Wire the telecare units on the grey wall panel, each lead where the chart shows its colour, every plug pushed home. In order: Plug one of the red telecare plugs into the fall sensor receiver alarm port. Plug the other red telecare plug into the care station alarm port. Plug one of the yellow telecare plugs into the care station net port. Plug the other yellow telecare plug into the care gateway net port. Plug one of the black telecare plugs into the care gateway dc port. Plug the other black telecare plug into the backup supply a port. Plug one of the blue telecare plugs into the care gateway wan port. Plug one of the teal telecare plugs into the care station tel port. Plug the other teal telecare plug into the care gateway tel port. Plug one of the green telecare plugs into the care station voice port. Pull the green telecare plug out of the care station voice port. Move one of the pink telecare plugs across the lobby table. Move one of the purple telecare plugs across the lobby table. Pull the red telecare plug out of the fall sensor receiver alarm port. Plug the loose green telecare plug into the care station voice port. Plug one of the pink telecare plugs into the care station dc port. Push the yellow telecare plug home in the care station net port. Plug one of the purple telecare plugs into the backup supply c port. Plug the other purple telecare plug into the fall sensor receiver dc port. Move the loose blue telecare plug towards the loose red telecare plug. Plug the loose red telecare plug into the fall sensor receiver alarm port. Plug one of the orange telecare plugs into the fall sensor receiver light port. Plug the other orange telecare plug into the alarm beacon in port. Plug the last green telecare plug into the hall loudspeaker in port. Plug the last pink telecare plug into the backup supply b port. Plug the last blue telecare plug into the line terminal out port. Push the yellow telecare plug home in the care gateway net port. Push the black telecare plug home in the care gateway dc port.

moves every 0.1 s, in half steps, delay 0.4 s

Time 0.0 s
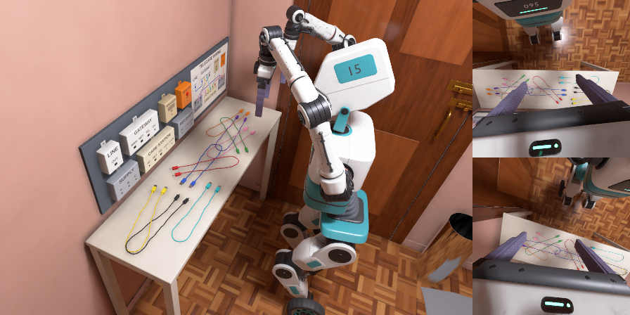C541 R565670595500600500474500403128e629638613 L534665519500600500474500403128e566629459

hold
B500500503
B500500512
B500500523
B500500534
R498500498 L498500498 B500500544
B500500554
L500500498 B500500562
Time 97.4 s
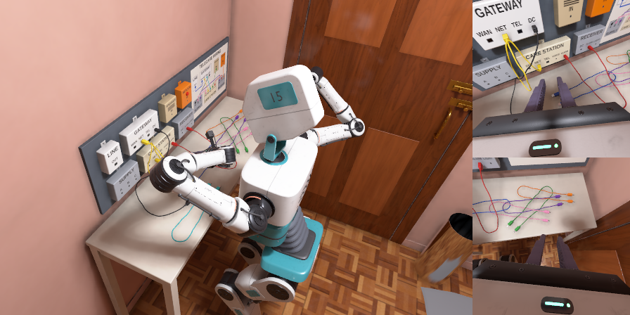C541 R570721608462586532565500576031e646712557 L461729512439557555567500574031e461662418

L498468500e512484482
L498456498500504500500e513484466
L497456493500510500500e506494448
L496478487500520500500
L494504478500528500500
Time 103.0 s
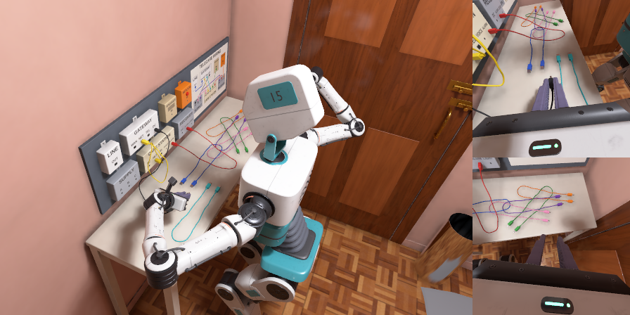C541 R570721608462587532565500576031e646711557 L462761489529562573593500463012e462704369

L473456481500462500500
L472456478500462500500
L472456478500464498500
L471458480500464498500
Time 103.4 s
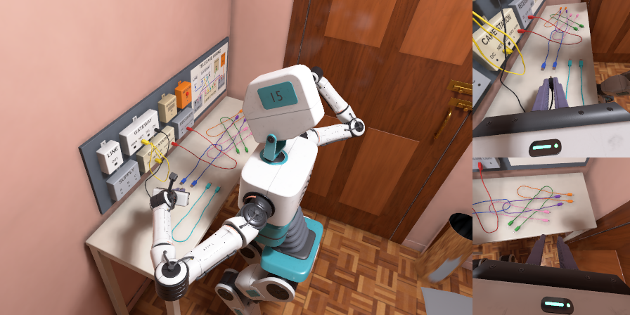C541 R570721608462586533565500576031e646711557 L456750485509562578599501489012e470702360

L469470482500462500500
L465482481500462500500e504488499
L458498484500462500500
L454510487500462500500
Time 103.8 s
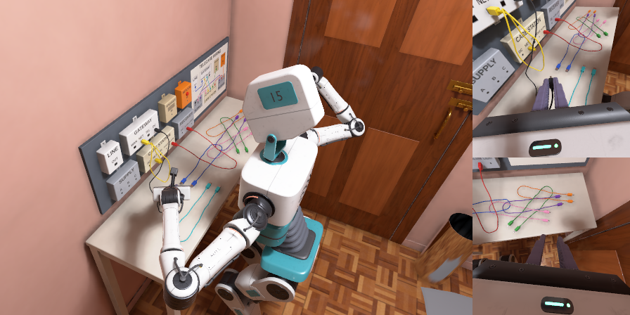C541 R570721608462586533565500576031e646711557 L449739479484562577598500520012e477702354

L452518487500464500500
L452518487500462500500
L452518487500462500500
L452520487500462500500
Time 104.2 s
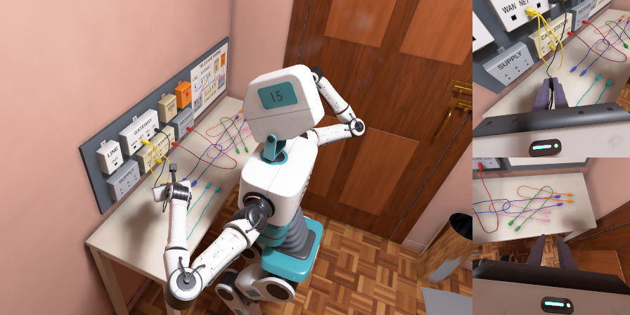C541 R570721608462586533565500576031e646711557 L442736476465562570590501544012e477700354

L450520484500462500500
L452518487500462500500e464478542
L451518489500464500500e465474546
L449516492500468502500
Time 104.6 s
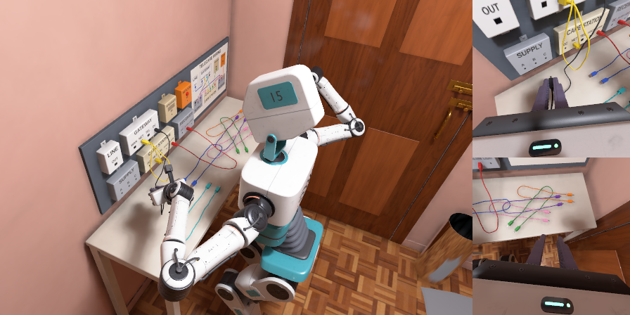C541 R570721608462586533565500576031e646711557 L431740473447562558574501567012e472697359

L449514502500478502500
L449512509500486500500
L459508511
L473504511
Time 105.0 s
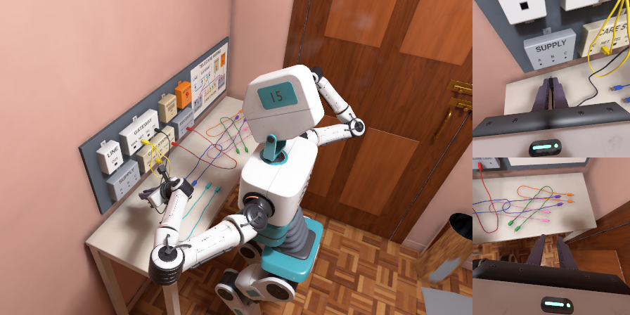C541 R570721608462586533565500576031e646712557 L420744470433562541552500585012e464693368

L489500506
L498500502
hold
L500500500
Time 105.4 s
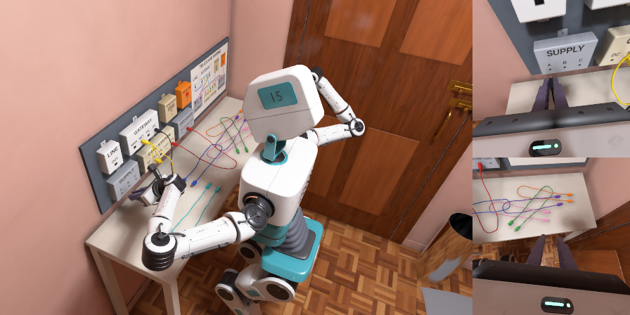C541 R570721608462587533565500576031e646712557 L410747472428562532541501591012e459692376

hold
hold
hold
hold
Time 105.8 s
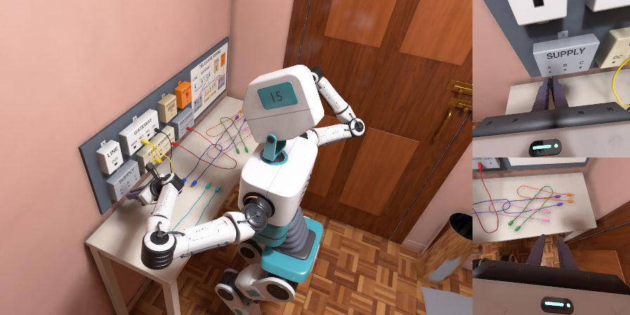C541 R570721608462586533565500576031e646712557 L408747472428562532542501591012e459692377

L491500502500498500500
L485500505
L487502506
L489500504502500500500
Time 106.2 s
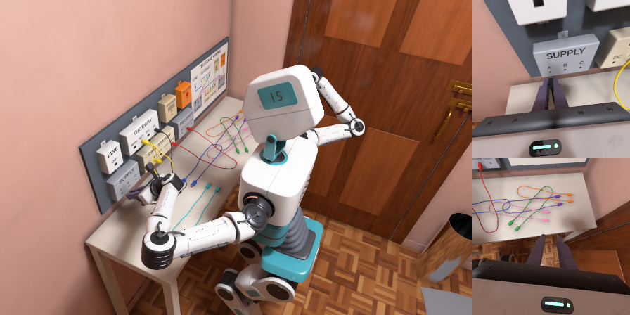C541 R570721608462586533565500576031e646712557 L408747472428562532542501591012e459692377

L491500504
L491500504
L491500504
L489498502
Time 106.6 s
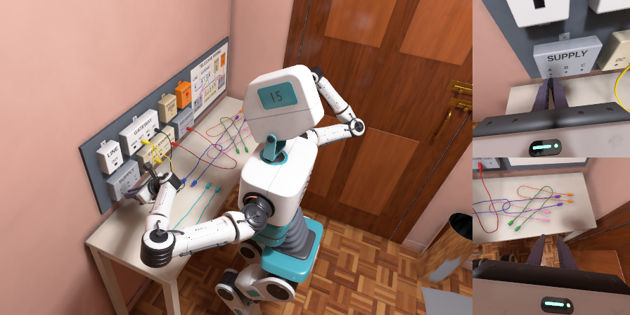C541 R570721608462586533565500576031e646712557 L406747473428562532541501591012e458692378

L491498502
hold
hold
L489498502
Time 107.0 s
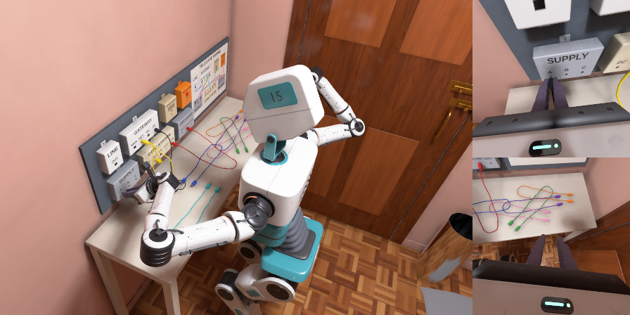C541 R570721608462586533565500576031e646712557 L404747474428562532541500591012e457692379

L487498504e499492508
L480498506
L474498509
L474498509
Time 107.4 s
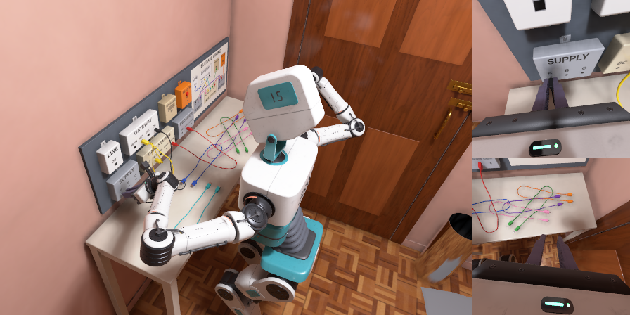C541 R570721608462586533565500576031e646712557 L404747474428562532541500591012e457692379

hold
hold
L491500502501500504519
L498500500
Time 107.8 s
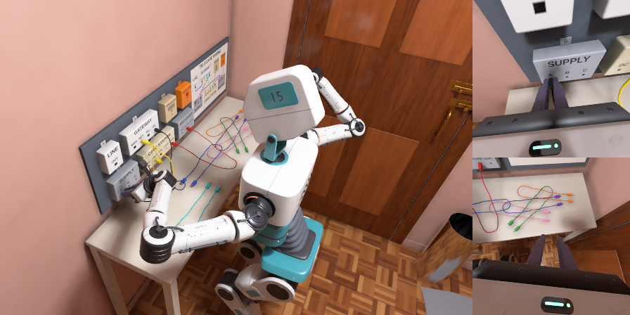C541 R571721608462586533565500576031e646711557 L402747475429563532541500591012e457690380

L500500500
hold
hold
hold
hold
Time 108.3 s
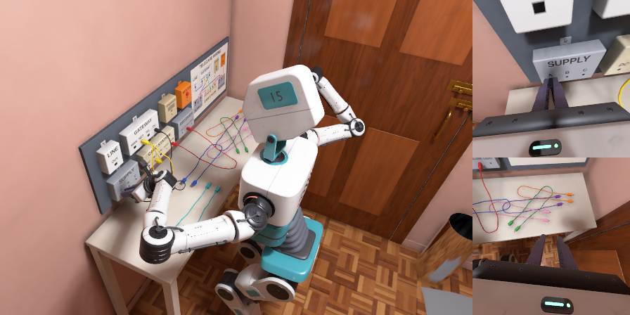C541 R570721608462586533565500576031e646712557 L402747475429562532541500591012e457691380

hold
R500486500 L509490496
R498470500 L522482490
R491456494500496500500 L542472482500504498500
R482452486500492500500e497458507 L560470473499508496500
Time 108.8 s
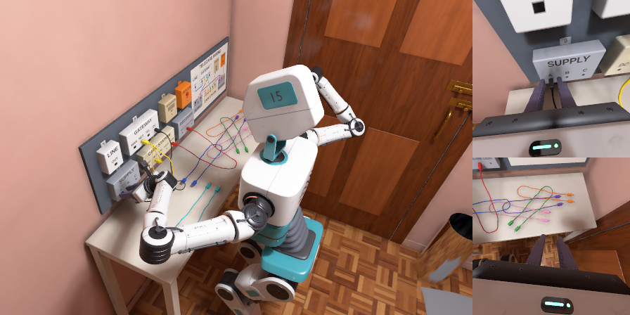C541 R570721608462586533565500576031e646711557 L402747475428562532541500591031e457691380

R463468471502486502500e498462502 L573476467497518495500
R443488457503480505500e493490513 L582484465497526493500
R428506450505476507500 L586490463496530491500
R423516445504472509500 L585492459494532491500
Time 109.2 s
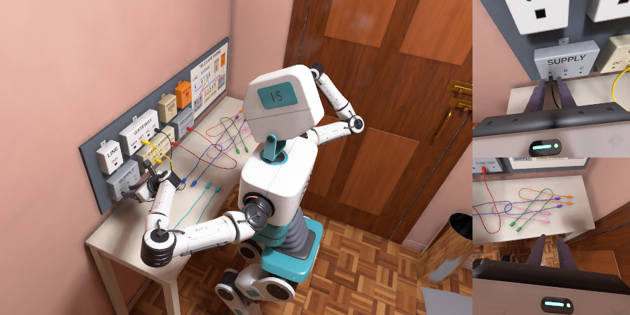C541 R569715608461586532564500577031e644708560 L407744473429562533542500591031e459691376

R421518442502470509500 L571488446494532491500
R421518442502472509500 L551482434493532493500
R422518440502472509500 L531476424491530492500
R423518443502472509500 L516472414491530492500
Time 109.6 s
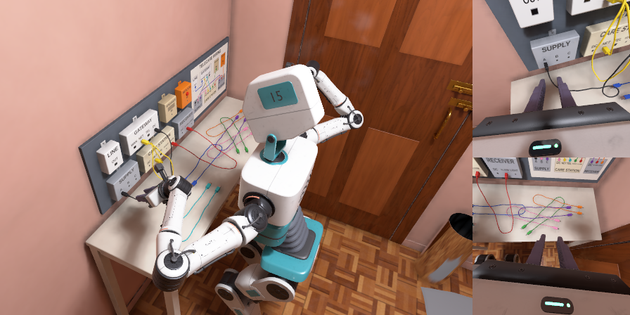C541 R556712598453584528551500586031e642705564 L427739464440567544559500580031e475698357

R423518443500472508500 L509470408493530493500e554562482
R421518442500470508500 L508468406493530495500
R421518442500470508500 L510468406491530494500
R423518443500472508500e450498551 L510468406491530494500
